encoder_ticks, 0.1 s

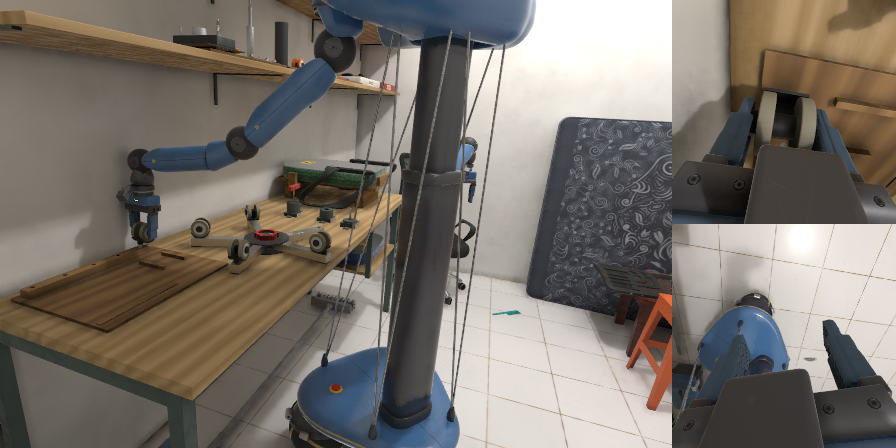R joints 69 -2 115 0 -113 -34, 199 -522 128, 0 0 -100, -57 -82 0, 76. L joints 53 39 45 -3 -83 -107, 414 680 70, -3 5 -100, -81 -59 0, 57. Torso joints 720. Base. Camera -895 833 483, 80 -53 -29, -54 -84 5
2831,2023,3359,2048,760,1657,76,2651,2490,2560,2011,1106,833,57,720,0,0,2048

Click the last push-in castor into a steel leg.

2831,2023,3358,2048,761,1657,76,2649,2477,2625,2011,1053,838,48,720,0,0,2048
